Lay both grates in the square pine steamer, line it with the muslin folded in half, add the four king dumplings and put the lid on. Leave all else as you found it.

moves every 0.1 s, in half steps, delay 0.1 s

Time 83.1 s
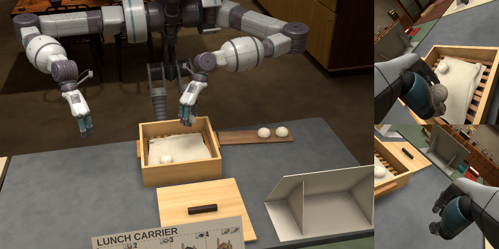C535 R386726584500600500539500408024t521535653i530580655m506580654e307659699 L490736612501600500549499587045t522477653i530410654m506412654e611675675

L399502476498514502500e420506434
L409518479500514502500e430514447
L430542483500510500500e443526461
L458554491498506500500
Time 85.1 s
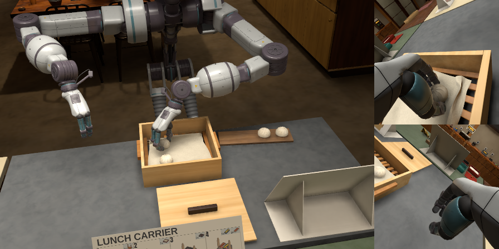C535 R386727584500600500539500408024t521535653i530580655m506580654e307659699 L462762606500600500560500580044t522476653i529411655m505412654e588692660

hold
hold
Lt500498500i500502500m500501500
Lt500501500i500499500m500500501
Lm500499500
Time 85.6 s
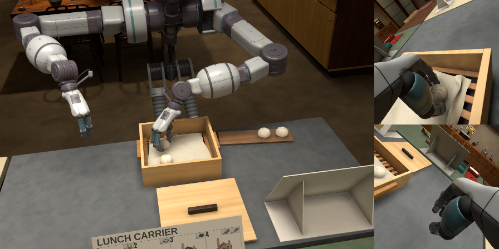C535 R386727584500600500539500408024t521535653i530580655m506580654e307659699 L462763606500600500560500580044t522476653i529411655m505412654e588693660

Lt500501500i500499500
Lt500501500i500499500m500498499
Lt500502500i500498500m500498500
Lt500505500i500495500m500494500
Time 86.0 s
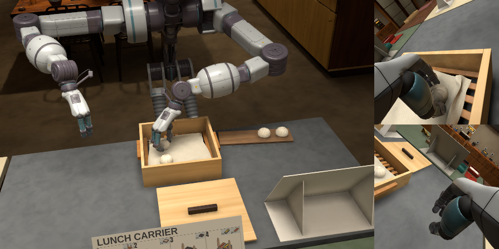C535 R386727584500600500539500408024t521535653i530580655m506580654e307659699 L462763606500600500560500580047t522478653i530409655m505411654e588693660

Lt500507500i500491500m500491501
Lt500507500i500491500m500490501
Lt500504500m500493500
hold
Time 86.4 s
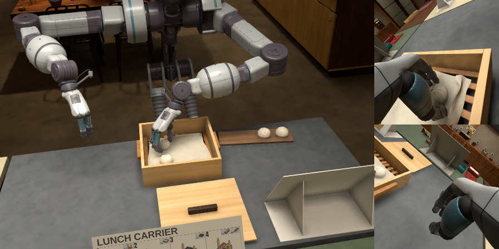C535 R386727584500600500539500408024t521535653i530580655m506580654e307659699 L462763606500600500560500580064t521485653i530400655m505401655e588693660

hold
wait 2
L500480500t500502500i500498500m501498500
L502458500
L506432501e510456496
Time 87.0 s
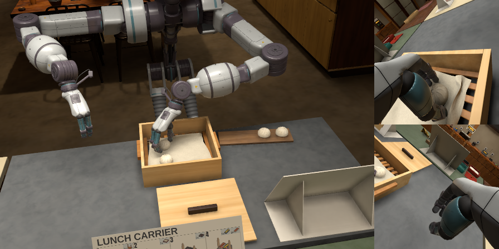C535 R386727584500600500539500408024t521535653i530580655m506580654e307659699 L462762606500600500560500580067t521486653i530399655m505399654e588692660

L515420506502498500500m500499500e518446501
L540418508500494500500e537446516
L565432513500490500500e556456533
L586458518502486500500e571472549
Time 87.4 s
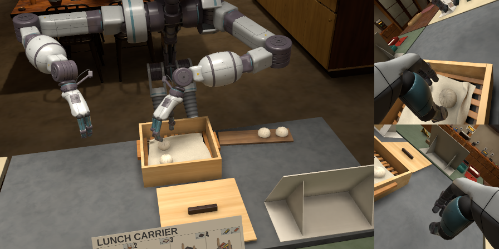C535 R386727584500600500539500408024t521535653i530580655m506580654e307659699 L466746607500600499559501581070t521487653i530397655m506397654e593682661

L599480520502484500500e575484561
L605494521502484500500e574494569
L605498521502486500500e573492573
L603502523502486500500e567494576
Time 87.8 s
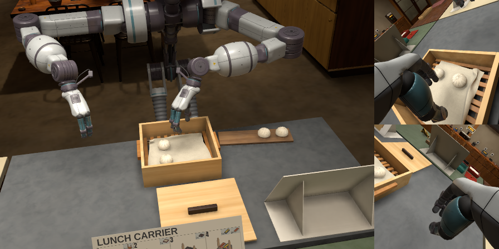C535 R386726584500600500539500408024t521535653i530580655m506580654e307659699 L487739611499600500549501587070t521487653i530397655m506397654e609678674

L603500521500484498500e566492580
L603500521500484498500e560490581
L603502521502484500500e559490585
L603500521502484500500e553490586
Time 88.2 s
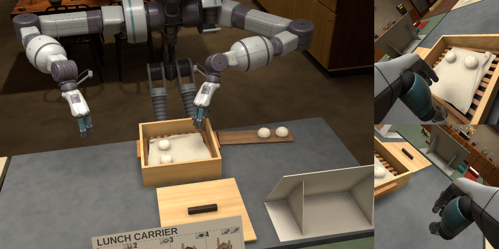C535 R386726584500600500539500408024t521535653i530580655m506580654e307659699 L509739616500600500539501592070t521487653i530397655m506397654e623676691

L603498521502484498500
L603500523500484498500
L603500523500484500500
L603502523502484500500e536486593
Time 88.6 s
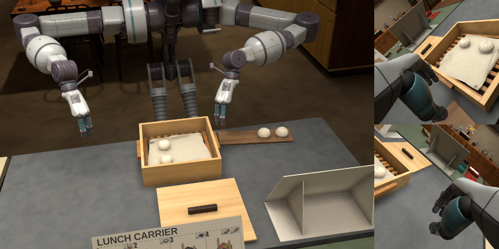C535 R386727584500600500539500408024t521535653i530580655m506580654e307659699 L531739621500600500528500596070t521487653i530397655m506397654e634675711

L603500521502484500500e529484590
L605500519500484498500e525488591
L603506521500484498500e521492590
L601516522502486500500e516496585
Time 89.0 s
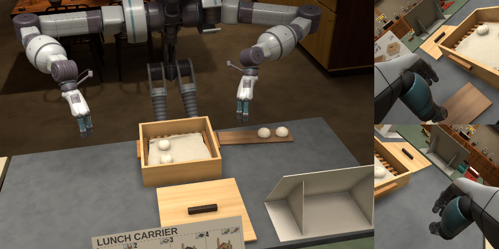C535 R386726584500600500539500408024t521535653i530580655m506580654e307659699 L554739625499600500516500599070t521487653i530397655m506397654e641673732

L597528520502486500500e510498573
L578546517500488500500
L555560511500490498500
L529558505
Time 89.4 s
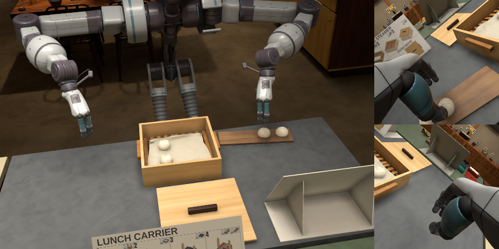C535 R386726584500600500539500408024t521535653i530580655m506580654e307659699 L574745630499600500506500600070t521487653i530397655m506397654e644672748

L510544500
L502524500500500500500
hold
hold
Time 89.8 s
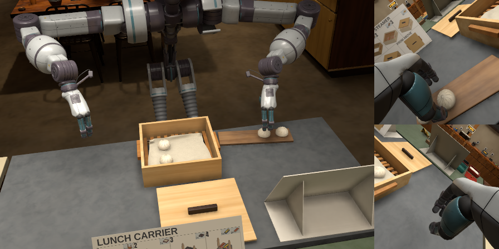C535 R386727584500600500539500408024t521535653i530580655m506580654e307659699 L578755630500600500504500600070t521487653i530397655m506397654e644675749

L498500502
R500500500 L498504500
L499518494
L498532490
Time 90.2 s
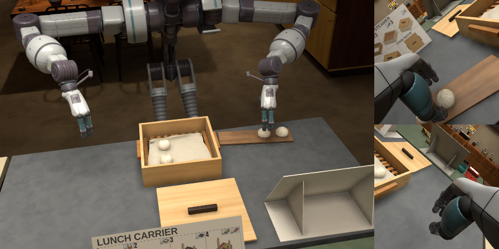C535 R386726584500600500539500408024t521535653i530580655m506580654e307659699 L578755631500600500504500600070t521487653i530397655m506397654e644675749

L499544492
L499550496498500498500
L500546500
L500536500e498504488
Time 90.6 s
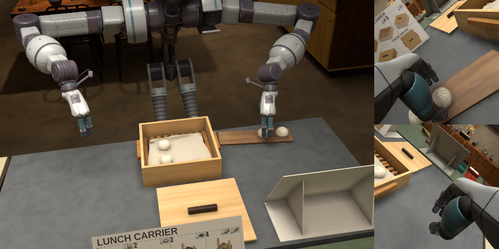C535 R386727584500600500539500408024t521535653i530580655m506580654e307659699 L577764629500600500504500600070t521487653i530397655m506397654e643678746

L500520500500500500500e499500492
hold
hold
hold
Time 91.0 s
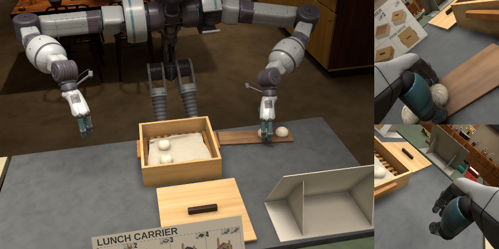C535 R386726584500600500539500408024t521535653i530580655m506580654e307659699 L577769629500600500504500600070t521487653i530397655m506397654e643679745

Lt500498500i500501500m500501500
Lt500495500i500504500m500505500
hold
Lt500496500i500504500m500505500
Lt500496500i500505500m500505500
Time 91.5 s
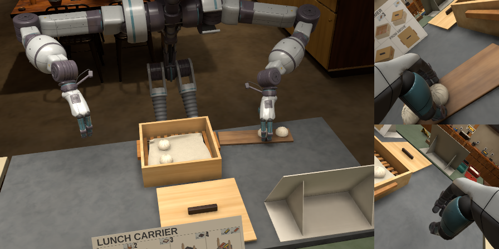C535 R386726584500600500539500408024t521535653i530580655m506580654e307659699 L577769629500600500504500600062t521483654i530400655m506401654e643679745

Lt500496500i500505500m500505500
Lt500496500i500506500m500505500
Lt500496500i500506500m500505501
Lt500496500i500506500m500505501
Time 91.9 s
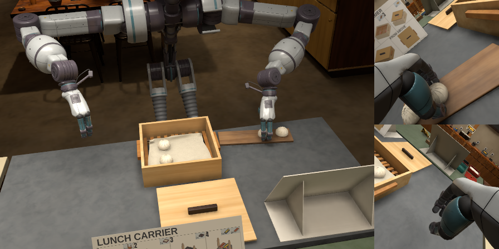C535 R386726584500600500539500408024t521535653i530580655m506580654e307659699 L577769629500600500504500600052t522479654i530407655m506407654e643679745

Lt500501500i500501500m500505500
Lt500497499i500502499m500500499
Lt500494499i500503499m500500499
hold
Li500504500m500502500
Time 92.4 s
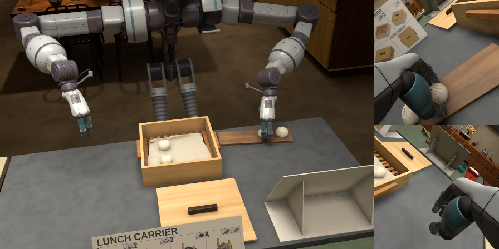C535 R386726584500600500539500408024t521535653i530580655m506580654e307659699 L577769629500600500504500600050t521479653i530409655m506409655e643679745

hold
hold
hold
L500480500
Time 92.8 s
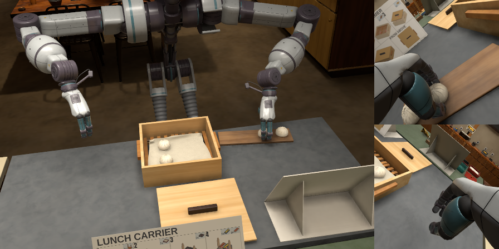C535 R386726584500600500539500408024t521535653i530580655m506580654e307659699 L577769629500600500504500600048t521478653i530410655m506410655e643679745

L500458500
L500432498t501494499i500504499m500502499
L498416498
L491402495
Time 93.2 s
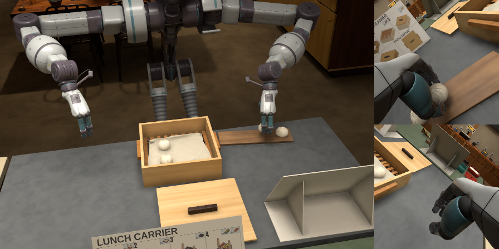C535 R386726584500600500539500408024t521535653i530580655m506580654e307659699 L577758629500600500504500600046t521477653i530410655m506410654e643677746

L482404491500502500500e501476496
L460416476500506500500e498476466
L437434464502510500500
L419462455502510500500
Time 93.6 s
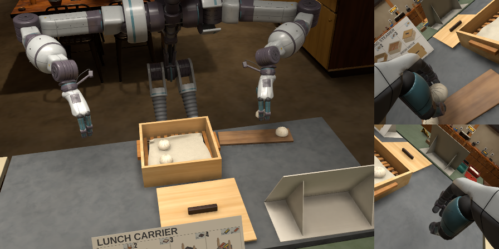C535 R386726584500600500539500408024t521535653i530580655m506580654e307659699 L571739626500600499507501600045t522477653i530411654m506411654e643672745

L411484450500512500500
L406498449500512500500
L406500449500512502500e469506398
L409500450500512502500e465500402
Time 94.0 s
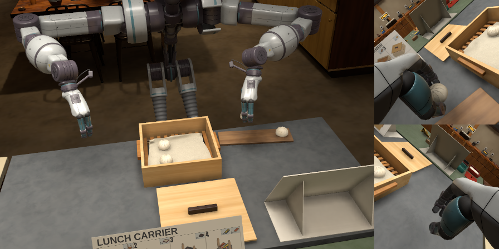C535 R386726584500600500539500408024t521535653i530580655m506580654e307659699 L552736615500600500515500599045t522476653i530411654m506411654e639672725

L409498450498514500500e462502407
L407500451498514500500e456506406
L406500449500512500500e452506407
L408500448500512500500e449506411
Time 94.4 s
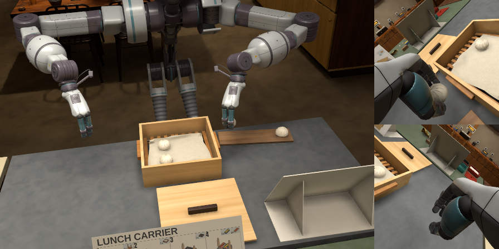C535 R386727584500600500539500408024t521535653i530580655m506580654e307659699 L532736604500600500525500597045t522476653i530411654m506411654e631673704

L409500450498512500500e445504416
L409500450498512502500e442504420
L409498450498512502500e439504423
L409500450498512500500e435506426
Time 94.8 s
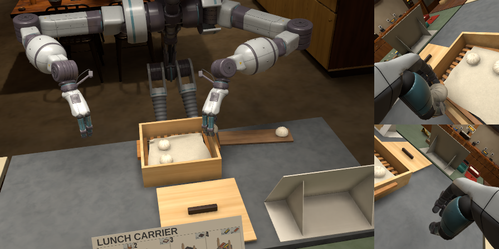C535 R386726584500600500539500408024t521535653i530580655m506580654e307659699 L512736593500600501533500594044t522476653i530411654m506411654e619674684

L411510452500512500500e434510430
L426530460498510500500e442520447
L449552472498508500500e458528464
L476554488
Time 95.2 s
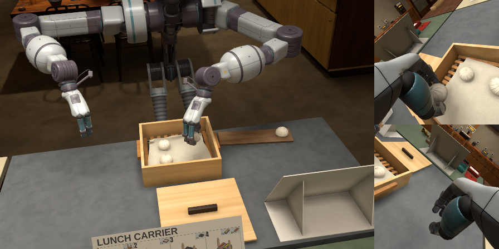C535 R386727584500600500539500408024t521535653i530580655m506580654e307659699 L495740584501600501541499591044t522476653i530411654m506411654e605676670

L493544497
L502522500
hold
hold
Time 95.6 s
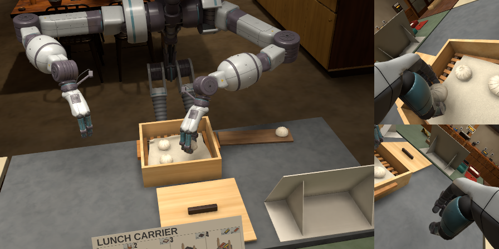C535 R387726584500600500539500408024t521535653i530580655m506580654e307659699 L493748582500600500542500591044t522476653i530411654m506411654e601681667

hold
L500514502
L500530502
L500546502
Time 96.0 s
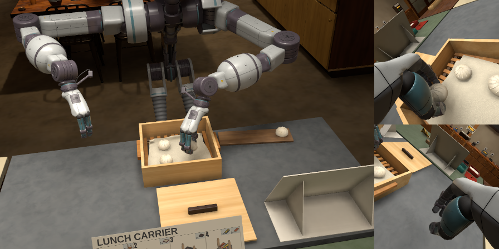C535 R386726584500600500539500408024t521535653i530580655m506580654e307659699 L493750583500600500542500591044t522476653i530411654m506411654e601682667

L500550502e496524503
L500544500e498520502
L500534500e498516502
L500528500e498516502
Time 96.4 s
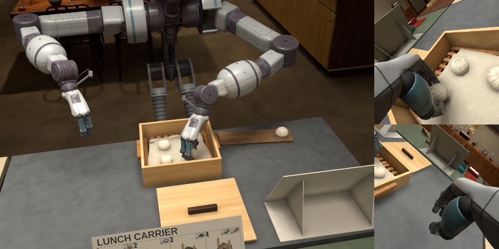C535 R386727584500600500539500408024t521535653i530580655m506580654e307659699 L493759583500600500542500591044t522476653i530411654m506411654e601687668

L500518500t499497500e500508502
L500512502
hold
hold
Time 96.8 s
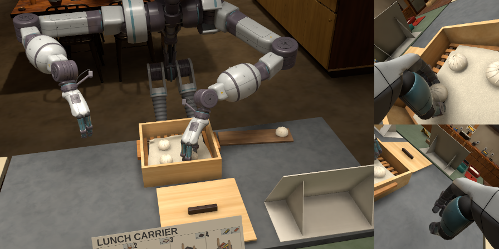C535 R386727584500600500539500408024t521535653i530580655m506580654e307659699 L493763583500600500542500591044t521476653i530411654m506411654e600689668

Lt501496500i500503500
hold
hold
Lt501500500i500499500m500498501
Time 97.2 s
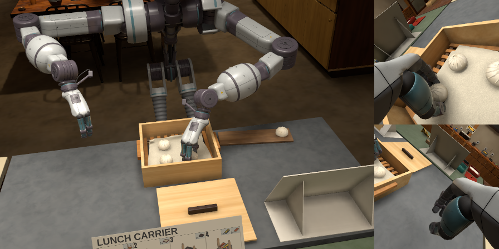C535 R386726584500600500539500408024t521535653i530580655m506580654e307659699 L493763583500600500542500591044t521476653i530411655m506411654e600689668

Lt500506500i500492500m500492501
Lt500509500i500488500m500489500
Lm500490500
Lt500505500
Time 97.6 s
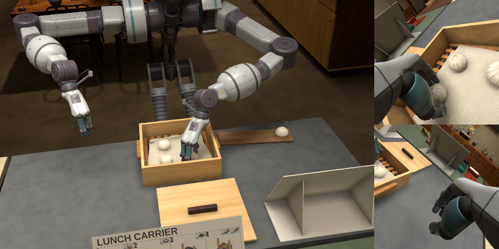C535 R386726584500600500539500408024t521535653i530580655m506580654e307659699 L493763583500600500542500591059t521482653i530402655m506402655e600689668

hold
hold
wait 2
L500482500t500501500i500499500m500499500
L500460500t500502500i500498500m500498500
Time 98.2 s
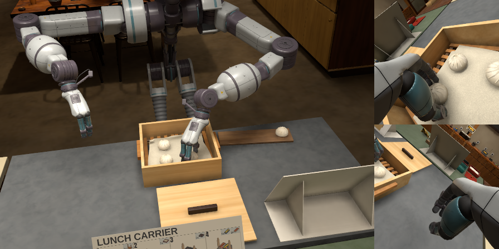C535 R386726584500600500539500408024t521535653i530580655m506580654e307659699 L493763583500600500542500591065t521485653i530399655m506399655e600689668

L504434501
L513420506e519454507
L535418514500496500500e534448521
L559430527500492500500
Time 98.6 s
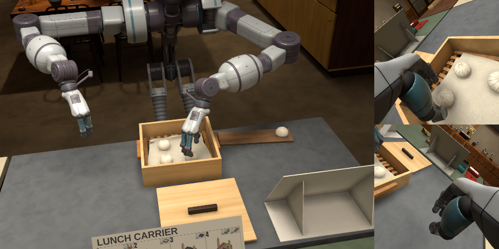C535 R386727584500600500539500408024t521535653i530580655m506580654e307659699 L495748584500600500542500591069t521486653i530398655m506397655e603683669

L579454536500488502500
L590478542502486502500e564488568
L594492543502486500500e563488573
L596498543502488498500e559490575
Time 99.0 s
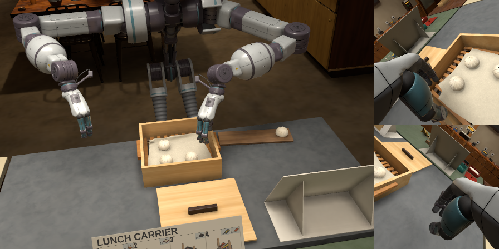C535 R386726584500600500539500408024t521535653i530580655m506580654e307659699 L512739592499600499533501594069t521487653i530398655m506397655e615677680

L594502543502488500500e558494580
L594500543500486500500e555496584
L596500543500486500500e549494585
L596500543502486500500e545490586
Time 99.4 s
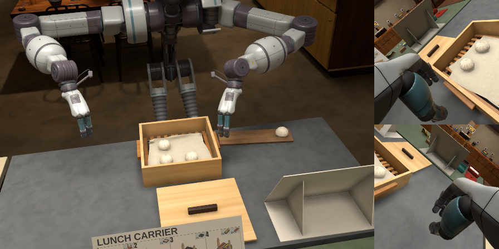C535 R386726584500600500539500408024t521535653i530580655m506580654e307660699 L533740601499600499524501597069t521487653i530398655m506397655e628675698

L594502543502486500500e541492586
L594500543502486498500e537492587
L594500543502486498500e533490588
L594498543500486500500
